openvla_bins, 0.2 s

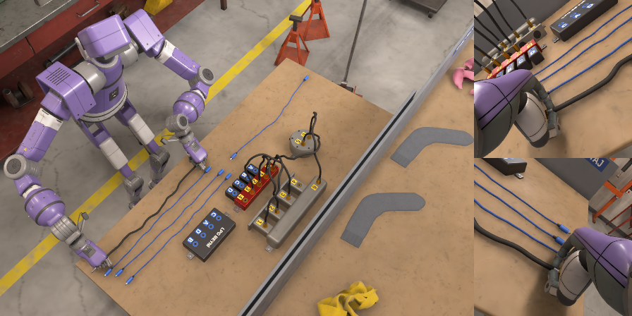R -497 388 1715, 5 53 85, 79 50 -36, 0, tips 18 37 106, 19 55 107, 7 43 65, -10 41 57. L -167 36 1934, 1 56 83, -76 -53 37, 0, tips 18 -36 106, 19 -56 107, 7 -44 65, -10 -41 57. Base. Camera 1639, -3 -55 -84

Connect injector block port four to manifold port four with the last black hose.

129 124 125 143 137 122 0 128 128 128 128 128 128 128 129 127 128 129 128 126 127 123 113 116 134 0 128 128 128 128 128 128 128 127 127 128 128 128 128 128 128
